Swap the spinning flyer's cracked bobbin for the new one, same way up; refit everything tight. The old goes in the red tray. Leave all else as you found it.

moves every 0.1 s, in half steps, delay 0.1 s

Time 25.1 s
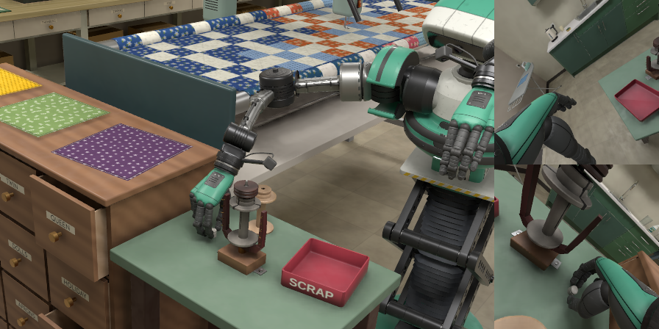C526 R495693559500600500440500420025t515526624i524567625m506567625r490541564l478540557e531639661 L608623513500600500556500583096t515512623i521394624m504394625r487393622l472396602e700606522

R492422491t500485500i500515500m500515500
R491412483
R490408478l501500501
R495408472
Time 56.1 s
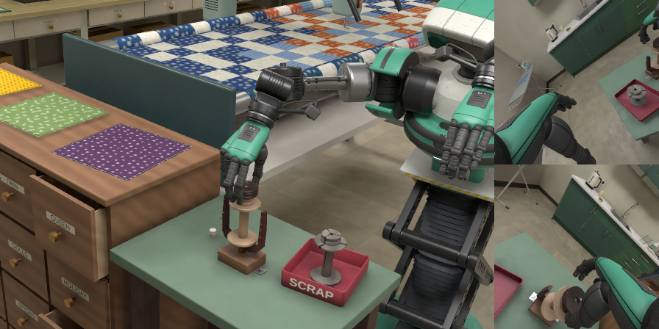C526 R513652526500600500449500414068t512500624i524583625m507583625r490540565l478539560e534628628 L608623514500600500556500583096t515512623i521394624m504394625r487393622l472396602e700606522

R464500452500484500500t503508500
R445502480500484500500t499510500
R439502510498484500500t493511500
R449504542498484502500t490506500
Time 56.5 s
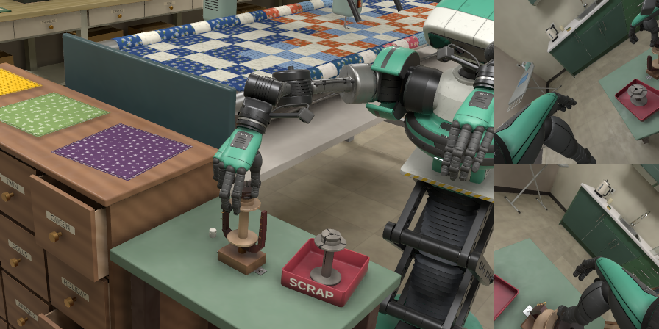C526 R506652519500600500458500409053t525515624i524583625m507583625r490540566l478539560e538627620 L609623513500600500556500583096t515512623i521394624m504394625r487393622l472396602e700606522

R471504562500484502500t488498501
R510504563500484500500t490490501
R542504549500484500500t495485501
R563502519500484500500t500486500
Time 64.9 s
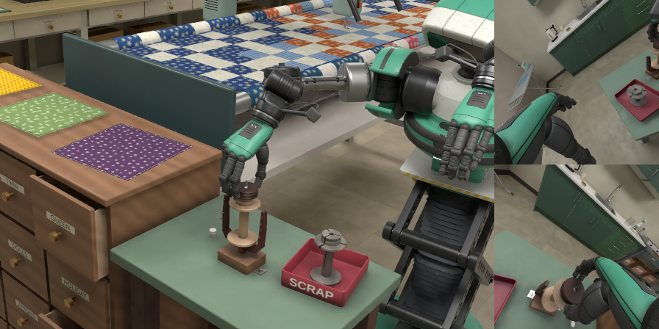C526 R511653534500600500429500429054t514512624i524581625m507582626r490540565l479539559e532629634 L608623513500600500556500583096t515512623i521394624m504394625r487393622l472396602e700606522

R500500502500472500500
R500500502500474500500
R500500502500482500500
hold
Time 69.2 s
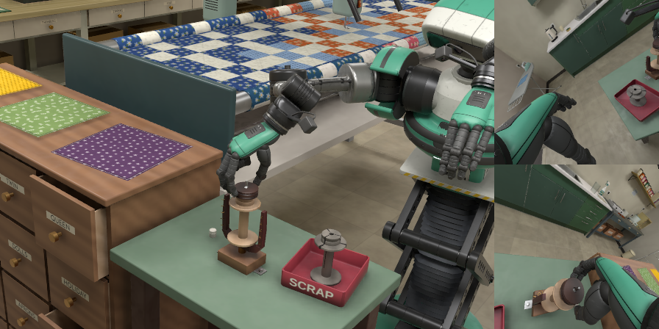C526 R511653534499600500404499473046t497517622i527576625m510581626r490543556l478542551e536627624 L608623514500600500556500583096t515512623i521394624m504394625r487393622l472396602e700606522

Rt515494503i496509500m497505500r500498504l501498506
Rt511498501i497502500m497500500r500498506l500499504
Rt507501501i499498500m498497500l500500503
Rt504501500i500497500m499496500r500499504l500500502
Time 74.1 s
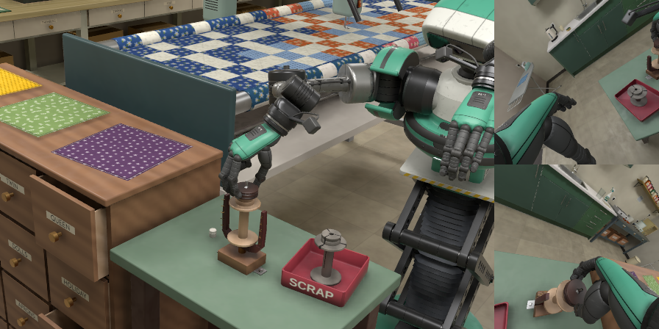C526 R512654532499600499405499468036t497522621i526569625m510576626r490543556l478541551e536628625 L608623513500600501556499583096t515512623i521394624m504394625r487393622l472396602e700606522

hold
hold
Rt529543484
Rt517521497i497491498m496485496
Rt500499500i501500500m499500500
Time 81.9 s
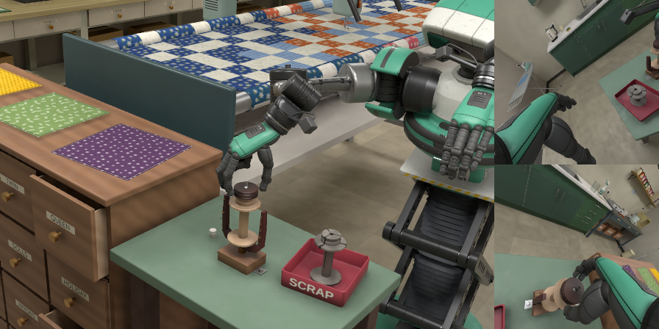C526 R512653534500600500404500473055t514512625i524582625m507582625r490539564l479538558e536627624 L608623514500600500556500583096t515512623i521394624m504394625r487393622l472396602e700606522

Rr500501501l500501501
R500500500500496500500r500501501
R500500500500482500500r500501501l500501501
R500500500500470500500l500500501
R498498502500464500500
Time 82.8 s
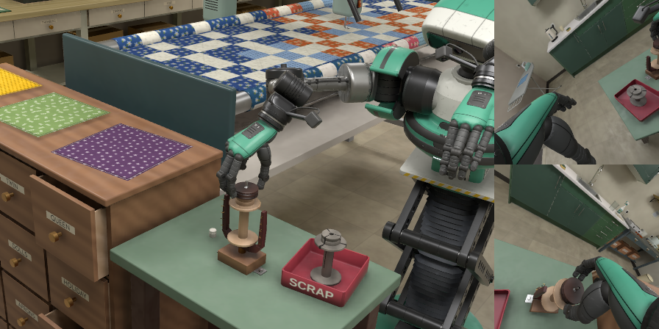C526 R512653534499600500418500442054t515512625i524582625m506582625r490540566l478539559e533628632 L608623514500600500556500583096t515512623i521394624m504394625r487393622l472396602e700606522

R500500500500462498500
R500500502500462500500
R500500502500462500500
R500498500500462500500
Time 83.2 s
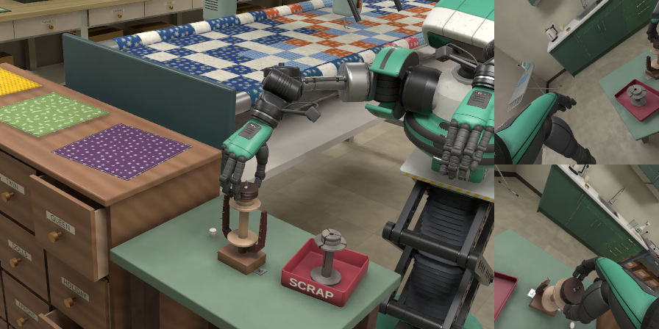C526 R512653534499600500436500423054t515512625i524582625m506582625r490540566l478539559e532629635 L608623514500600500556500583096t515512623i521394624m504394625r487393622l472396602e700606522

R498500500500464500500
R500498500500478500500
hold
hold
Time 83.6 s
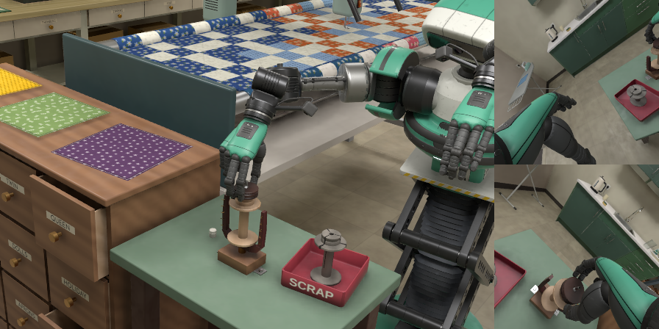C526 R511653534499600500453500412054t515512625i524582625m506582625r490540566l478539559e532630636 L608623514500600500556500583096t515512623i521394624m504394625r487393622l472396602e700606522

Ri500499500m500499500
Rt500505500i500495500m500495500
hold
Ri500495500m500495500
Rt500499500i500495500m500495500
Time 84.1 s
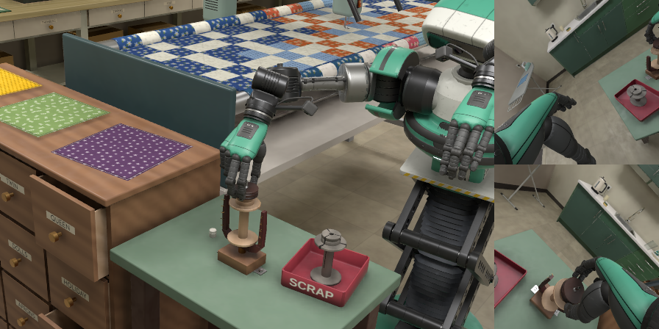C526 R512653534499600500453500412047t515515625i524578625m506578625r490540566l478539559e532630636 L608623514500600500556500583096t515512623i521394624m504394625r487393622l472396602e700606522

Ri500495500m500495500
Rt500502500i500499500m500499500
R500500502t501520496i499492498m500492497r500500498l501501499
Rt503537490i498484496m499484494r500500497l501501497
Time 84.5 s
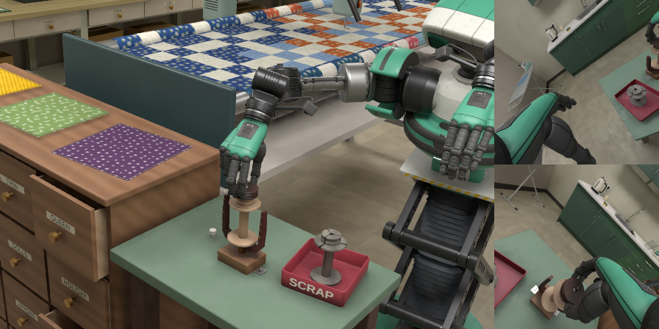C526 R511653534499600500453500412046t515514625i524575626m506575626r490540566l478539559e532630636 L608623513500600500556500583096t515512623i521394624m504394625r487393622l472396602e700606522

Rt505545484i497478494m499479492
Rt504542484r500500497
Rt504544483i497476493m500477491r500500497l500500498
Rl500500498
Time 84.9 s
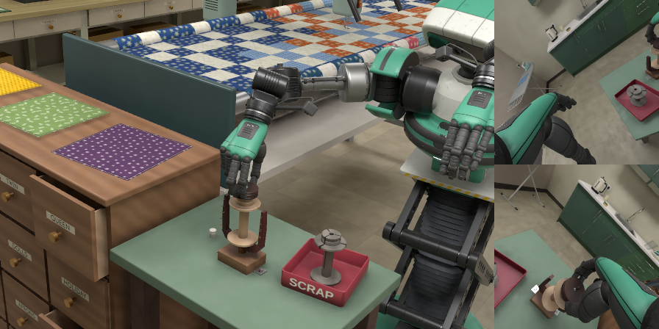C526 R512653534499600500453500412041t515518624i524575625m506574625r490540562l479540556e532630636 L608623514500600500556500583096t515512623i521394624m504394625r487393622l472396602e700606522

Rr500500497l500501498
Rt503539486i498478494m499479492l501501498
Rt503543483i497476493m499477491r500501497l500501498
R500498500500502500500l500501498
R500498500500516500500r500501498l500500498
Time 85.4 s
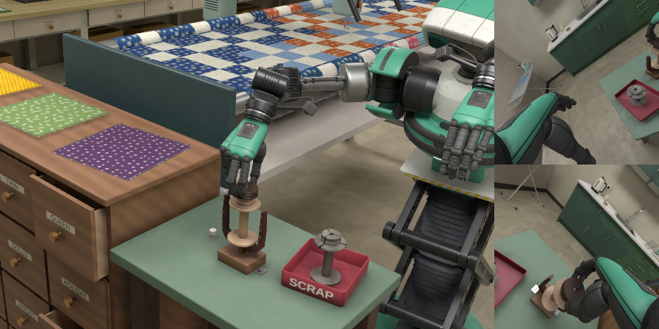C526 R512653534499600500452500412041t515518624i524574625m506574625r490541558l479541553e532630636 L608623514500600500556500583096t515512623i521394624m504394625r487393622l472396602e700606522

R498498500498530500500t503540486i497478495m500479493r500501498l500501498
R498498500498538500500t503533490i498482496m500482494
R498498502500540500500t506538487i497480495m499480493r499501499e504488487
R496498503500540500500t510542485i496479494m498477492r499501499
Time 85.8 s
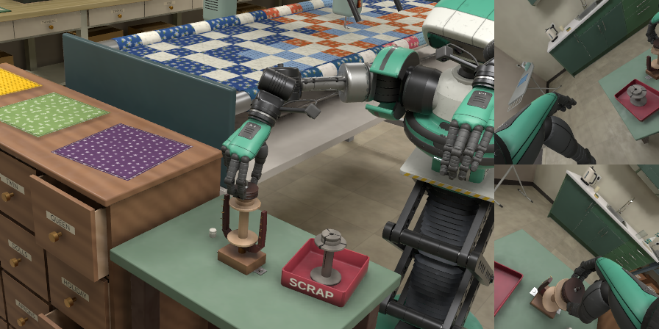C526 R512653534500600500437500423040t509518624i525573625m507575625r490542556l478542551e532629634 L609623513500600500556500583096t515512623i521394624m504394625r487393622l472396602e700606522

R497498505500540500500t513544484i496479494m498475491r499502499
R495498505500542500500t517544484
R493498507502544500500t521543484r500501500
R495498507502546500500t524543483i495481494m497474490
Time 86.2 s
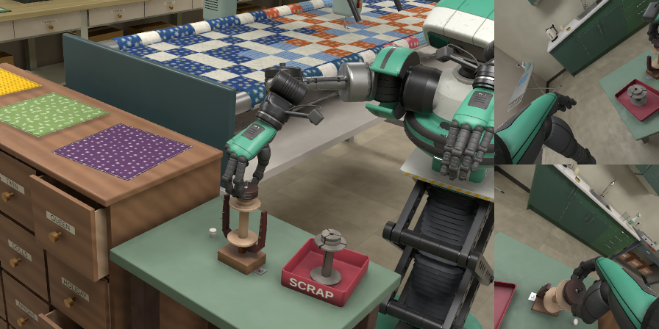C526 R512653533500600499420499441037t501520622i527570625m509575625r490543555l478542551e533628631 L609623513500600500556499583096t515512623i521394624m504394625r487393622l472396602e700606522

R494498509502546502500t527543483
R494498511502546500500
R492496514502544500500t531543483m495473489
R492496514502534500500i494483494m495471488
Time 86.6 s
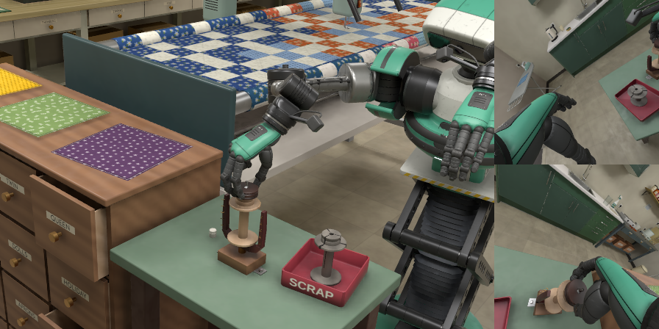C526 R513653532499600499408499462034t497522621i527567625m510576625r490543556l478542551e535628625 L609623513500600501556499583096t515512623i521394624m504394625r487393622l472396602e700606522

hold
hold
Rt530542485
Rt517520497i497492498m497486496
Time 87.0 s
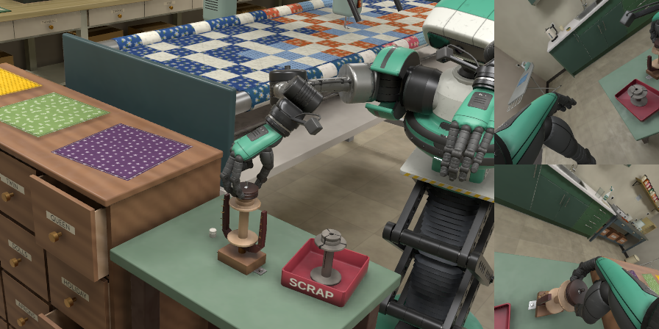C526 R513653532499600499406499467034t496522621i526567625m510576625r490543556l478542551e536627624 L608623513500600501556499583096t515512623i521394624m504394625r487393622l472396602e700606522

Rt500499500i500501500m500499500
Rm500501500
Rt501498500i499502500m499501500
Rt501498500i499502500m499501500
R489498516t500496500i499503500m499501500
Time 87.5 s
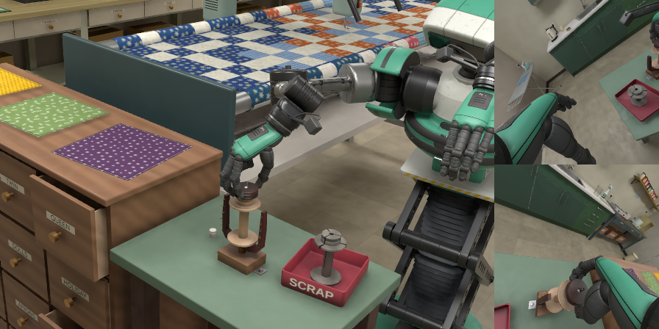C526 R513653532499600499405499470038t496521621i529569625m511580626r490543556l478542551e536627624 L609623513500600501556499583096t515512623i521394624m504394625r487393622l472396602e700606522

Rt508490501i498510500m498507499r500500503l500499501
R489498516502506500500t513491502i495515500m496509499r500498506l501498505
Rt514494503i494515500m496508499r500499504l500498504
Rt511499502i496506500m497501500r500498506l501498506
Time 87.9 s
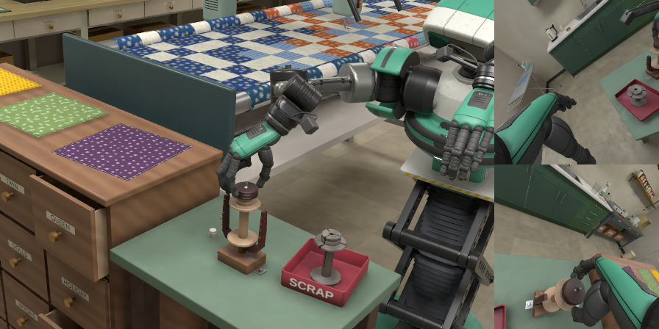C526 R511653535499600500404499473057t505512623i526580625m508588625r490542560l478540553e536627625 L608623514500600500556500583096t515512623i521394624m504394625r487393622l472396602e700606522

Ri499499500m499496500r500500503
Rt504501500m500494500l501499504
Rm500495500r500500502
Rm500496500
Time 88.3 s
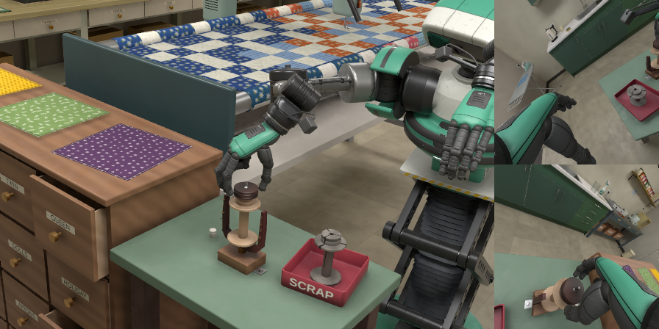C526 R512653534500600500404500473056t514512624i524582625m506585625r490542564l479539558e536627624 L608623513500600500556500583096t515512623i521394624m504394625r487393622l472396602e700606522

hold
R500500500500496500500r500499501
R500500500500482500500
R500500500500468500500r500499501e489498527
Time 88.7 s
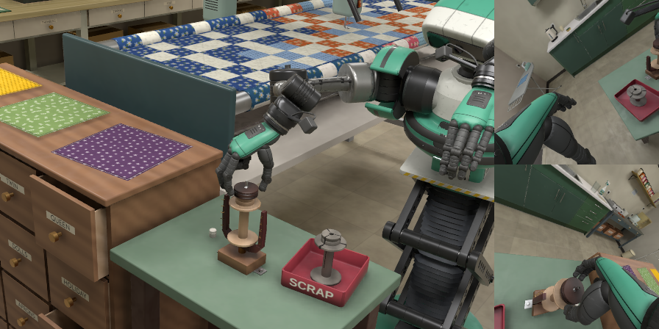C526 R512653534500600500404500471054t514512624i524582625m506582625r490541565l479539559e536627625 L608623513500600500556500583096t515512623i521394624m504394625r487393622l472396602e700606522

R498498502500460500500
R500498502500458500500
R500498502500456498500
R500500500500456500500
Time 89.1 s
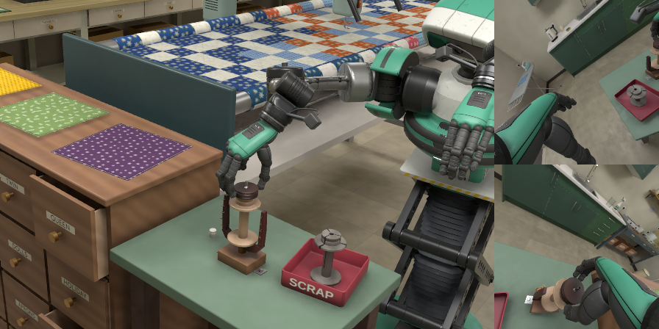C526 R512653534499600500416500446054t514512624i524582625m506582625r490540566l479539559e533628631 L608623514500600500556500583096t515512623i521394624m504394625r487393622l472396602e700606522

R500500500500458500500
R500500500500458500500
R500498502500458498500
R500498502500462498500
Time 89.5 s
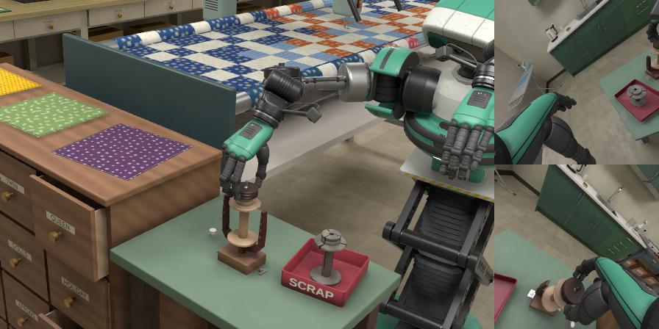C526 R511653534499600500435500424054t514512624i524582625m506582625r490540566l479539559e532629635 L608623514500600500556500583096t515512623i521394624m504394625r487393622l472396602e700606522

R500500500500476500500
hold
hold
Rt501501500
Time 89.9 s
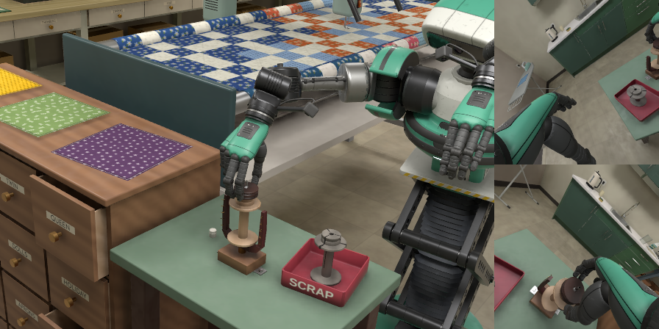C526 R511653534499600500447500415054t514512624i524582625m506582625r490540566l479539559e532630636 L608623513500600500556500583096t515512623i521394624m504394625r487393622l472396602e700606522

Rt501505500i500495500m500495500
hold
Rt500505500i500495500m500495500
Rt500499500i500495500m500495500
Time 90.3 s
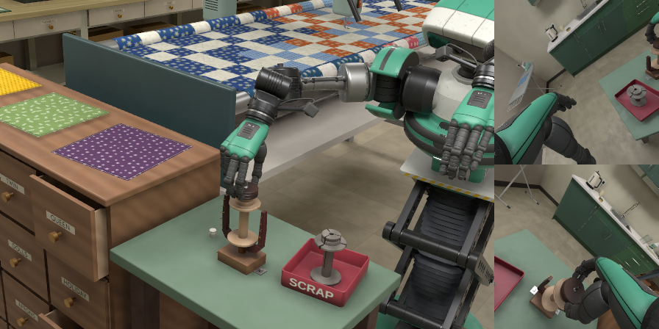C526 R512653534499600500447500415046t515516624i524577625m506577625r490540566l479539559e532630636 L608623514500600500556500583096t515512623i521394624m504394625r487393622l472396602e700606522

Rm500495500
Ri500501500m500499500
Rt501518498i499493499m500493498r500500499l500501499
Rt503535491i498484497m500485495r500500497l500500498
Rt504545484i498478494m499479492l501500497
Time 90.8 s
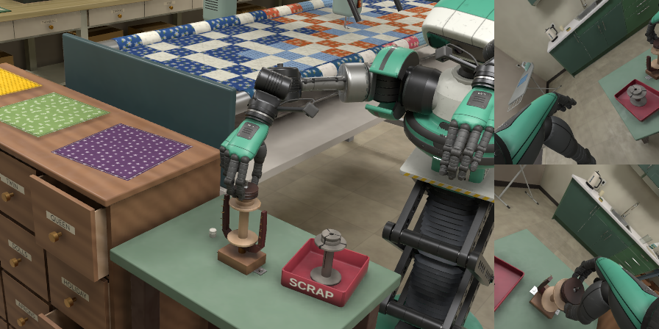C526 R512653534499600500447500415043t515517624i524575625m506574625r490540566l479539559e532630636 L608623513500600500556500583096t515512623i521394624m504394625r487393622l472396602e700606522

Rr500500497l501501497
Rt504543483i497476493m499477491r500500497l501501497
Rr500500497
Rr500500497l500500498
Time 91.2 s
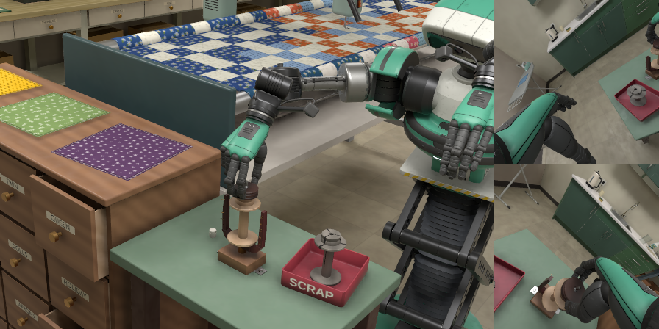C526 R512653534499600500447500415040t516519624i524575625m506574625r490540562l479540555e532630636 L608623514500600500556500583096t515512623i521394624m504394625r487393622l472396602e700606522

Rr500500497l500500498
hold
R498498502500504500500r500501497l500501498
R498498502500518500500
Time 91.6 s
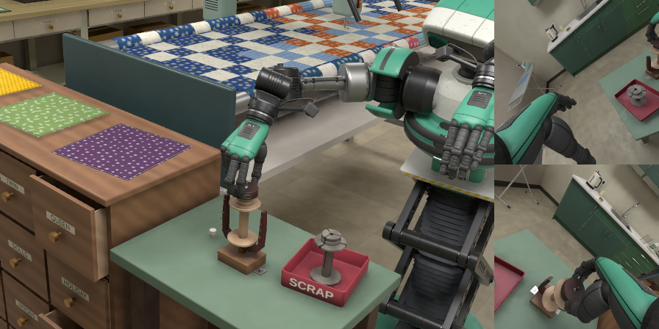C526 R512653534500600500447500415040t516519624i524574625m505574625r490540559l479540553e532630636 L608623514500600500556500583096t515512623i521394624m504394625r487393622l472396602e700606522

R500498500498534500500e502492489
R498498502498542500500
R498498502500544500500i497478494r500501499l500501499
R497498505500546500500
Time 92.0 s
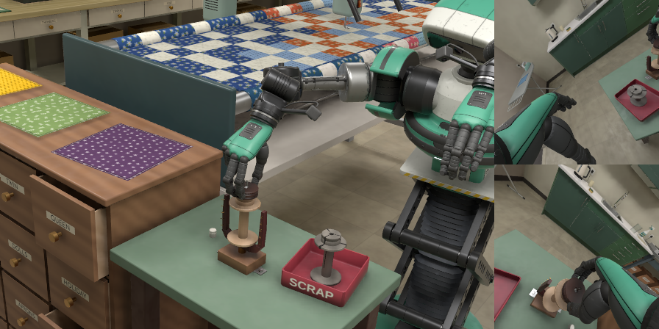C526 R512653534500600500431500428040t508519623i525573625m507575625r490541557l479541552e533629633 L609623513500600500556500583096t515512623i521394624m504394625r487393622l472396602e700606522

R495498505500548502500t515543484m499475491
R495498507500548502500t519543484r499502499
R494496509502548500500e510486470
R494496509502550500500t526543484m496474490
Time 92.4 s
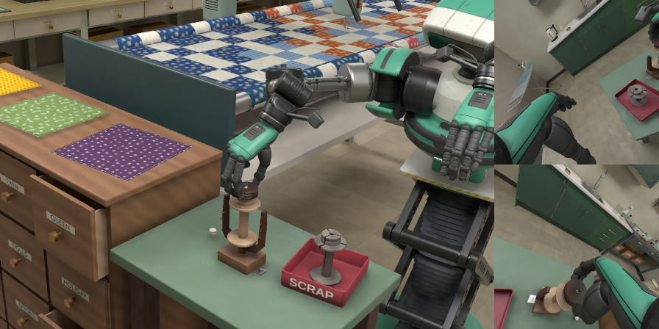C526 R513654533499600499413499450037t499521622i526570625m509576625r490543556l478542551e534628628 L609623513500600500556499583096t515512623i521394624m504394625r487393622l472396602e700606522

R494496511502548500500t529543483m495473489
R494496513502534500500
hold
hold
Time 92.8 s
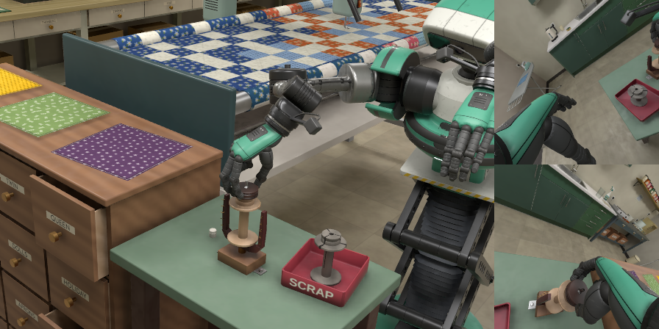C526 R513654532499600499405499468034t495523621i526568624m509576625r490543556l478542551e536627625 L608623513500600501556499583096t515512623i521394624m504394625r487393622l472396602e700606522

Rt524532492i496488496m497479493
Rt508509500i499497499m499493499
Rt500499500i500501500m500501500
Rt500498500i499502500m499501500
Rt500498500i499502500m498501500
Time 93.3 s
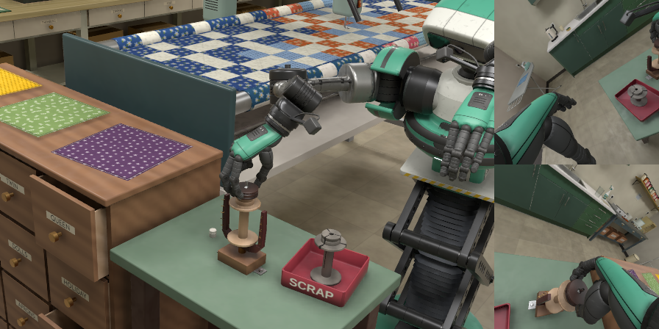C526 R513653532500600499405499469037t495522621i528569625m511579626r490543556l478542551e536627624 L608623513500600501556499583096t515512623i521394624m504394625r487393622l472396602e700606522

R491498516t500497500i498502500m499500500
Rt504493501i498504500m499504500r500499502l500499501
Rt511489502i497510500m499509500r500498504l500498504
Rt515492503i497511500m498506500r501497505l500499503
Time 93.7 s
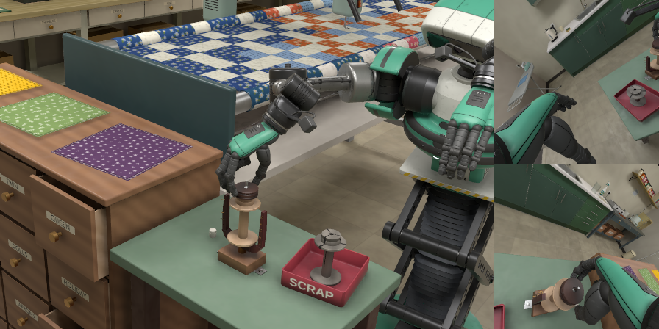C526 R511653535500600500404500473046t497517621i527575625m509581626r490543557l478541551e536626625 L608623514500600500556500583096t515512623i521394624m504394625r487393622l472396602e700606522

Rt514497502i497508500m498502500r500499506l501499505
Rt509500501i499501500m498497499
Rt505501501m499496500r500500504l500500503
Rt503501501m499496500l500500502
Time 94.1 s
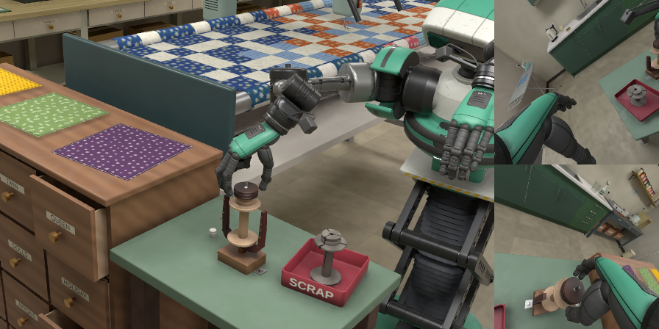C526 R512653534500600500404500473058t512511624i524583625m507584625r490541563l479540557e536627624 L608623514500600500556500583096t515512623i521394624m504394625r487393622l472396602e700606522

Ri500499500r500500502l500500502
Rm500499500r500500502
hold
R500498500500492500500
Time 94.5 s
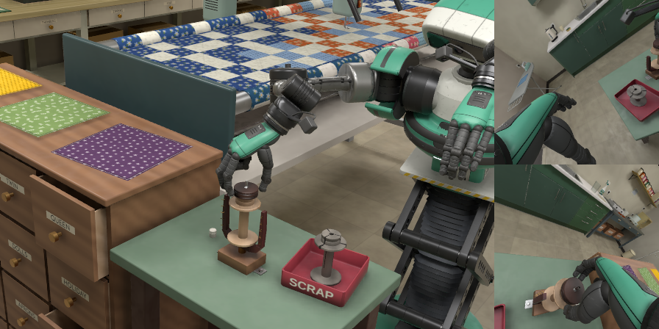C526 R512653534500600500404500473055t514512625i524582625m506582625r490540566l478540559e536626624 L608623513500600500556500583096t515512623i521394624m504394625r487393622l472396602e700606522

R500498500500480500500l501499501
R500500502500470500500
R500500502500466500500
R500498502500464500500
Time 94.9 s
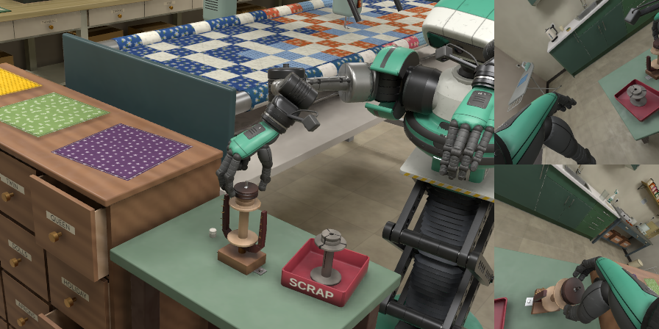C526 R512653534500600500410500456055t514512625i524582625m506582625r490540566l479539560e534627628 L608623514500600500556500583096t515512623i521394624m504394625r487393622l472396602e700606522

R500498500500466500500
R500500500500466500500
R500500500500466500500
R498500502500466500500e494500520
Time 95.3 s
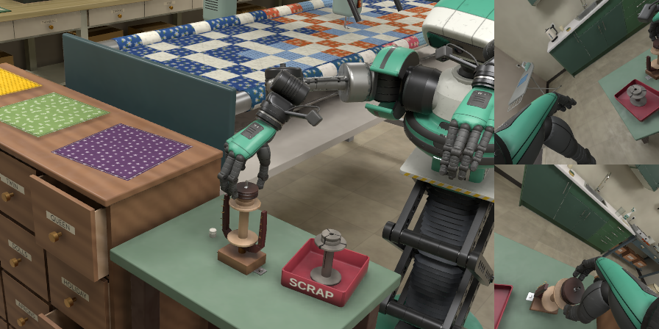C526 R512653534499600500423500436055t514512625i524582625m506582625r490540566l479539560e533629632 L608623513500600500556500583096t515512623i521394624m504394625r487393622l472396602e700606522

R500498500500466498500
R500498500500474498500
hold
hold
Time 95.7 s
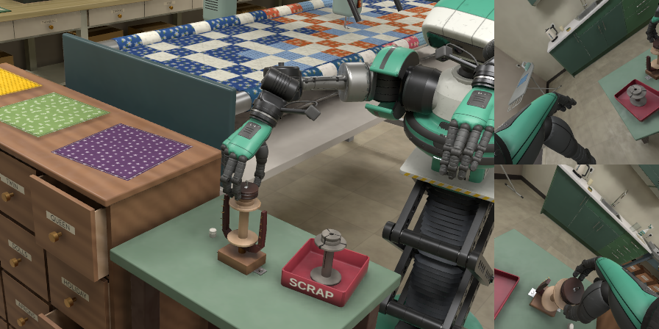C526 R512653534500600500435500424055t514512625i524582625m506582625r490540566l479539560e532629635 L608623514500600500556500583096t515512623i521394624m504394625r487393622l472396602e700606522

Rt501499500m500499500
Rt501504500i500495501m500495500
hold
Ri500495500m500495500
Rt500505500i500494500m500495500
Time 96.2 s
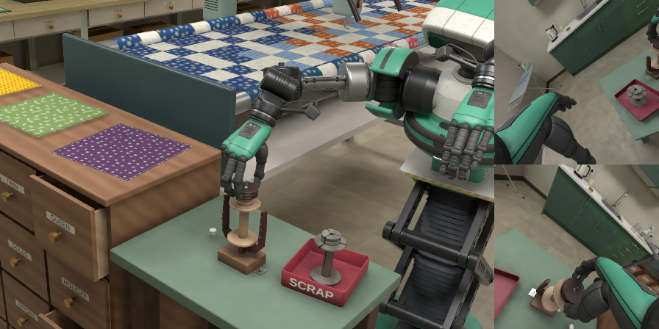C526 R512653534500600500435500424046t515515625i524578626m506576625r490540566l479539560e532629635 L608623514500600500556500583096t515512623i521394624m504394625r487393622l472396602e700606522

Ri500498500m500495500
Rt499500500m500499500
Rt501517496i499491498m500492497r500500498l500500499
Rt503534490i498482496m499484494r500500497l500500497
Rt504544483i497476493m499478491l501500497
R500498502m499479492r500500497
Rt504544483i497475493m500477492r500500497l501501497
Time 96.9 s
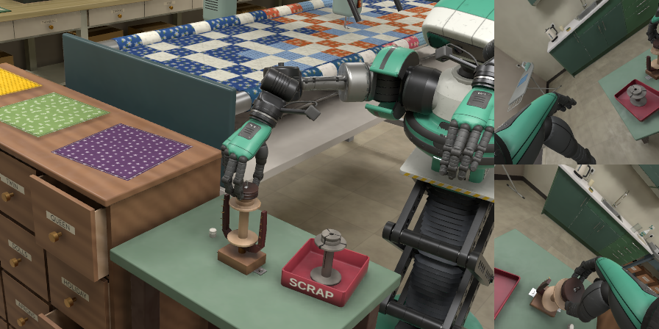C526 R512653534500600500435500424040t515519624i524575625m506574625r490540564l479539557e532629635 L608623513500600500556500583096t515512623i521394624m504394625r487393622l472396602e700606522

hold
Rr500500497
Rr500500497l500500498
hold
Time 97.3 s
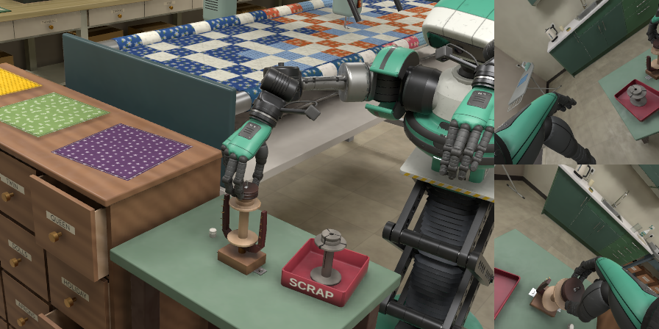C526 R512653534500600500435500424040t515519624i525575625m507574625r490540560l479540554e532629635 L608623513500600500556500583096t515512623i521394624m504394625r487393622l472396602e700606522

R500498502500502502500m499477491r500501497l500500498
R500498502500514502500
R500498502500526500500
R500498502498534500500t506543482r499501499l500501499
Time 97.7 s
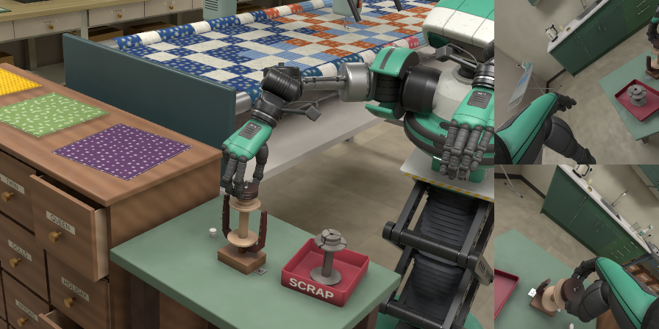C526 R512653534500600501431500428040t514519624i525574625m507574625r491541557l479540552e533629633 L608623513500600500556500583096t515512623i521394624m504394625r487393622l472396602e700606522

R498498502498536500500
R499498504500536500500
R497498505500536500500t514544483i495478494m498475491r500501499l500501499
R497498507500538502500e508488476
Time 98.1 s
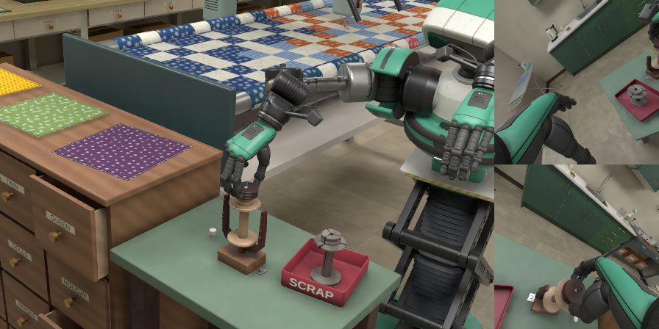C526 R512653533500600500417500444039t506520623i526573625m508576625r490542557l479541551e534628630 L608623513500600500556499583096t515512623i521394624m504394625r487393622l472396602e700606522

R497496507500540502500t520544482m497474490r500501499
R498496509502540500500
R496496511502538500500t526544482
R496496511502528500500t529544482m496472489
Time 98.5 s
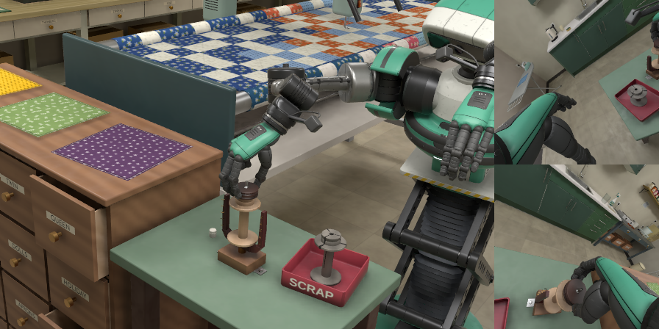C526 R512654533499600499407499463037t499521622i525571625m509576625r490543556l478542551e535627625 L608623513500600500556499583096t515512623i521394624m504394625r487393622l472396602e700606522

R496496513502518500500
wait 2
Rt528543484
Rt516521497i497491498m497486497
Rt500499500i500501500m500499500
